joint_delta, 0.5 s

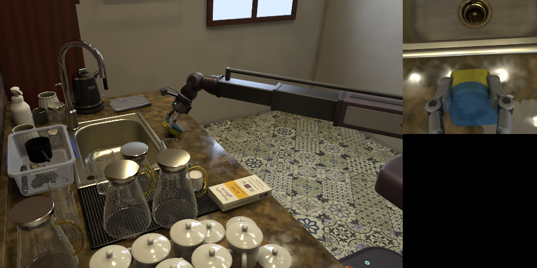R joints -39 188 188 31 -67 122, 718 656 853, 0 62 -79, 100 0 0, 37. Torso joints 507. Camera -418 1051 1454, 79 -38 -48, -42 -91 1

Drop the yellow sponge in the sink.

R501506506502498500499 T498
